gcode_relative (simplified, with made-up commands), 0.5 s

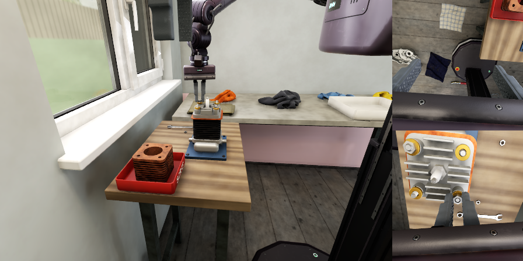R 464 -230 193, 0 0 -100, 98 19 0, 13. L 434 227 399, 0 0 -100, 0 -100 0, 110. Base. Camera 369 512 383, 14 -91 -40, -99 -14 -2

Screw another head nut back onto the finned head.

T1 G91 G1 X0.2 Y0.1 Z-0.8 A0.0 B0.1 C-30.6 S0.0
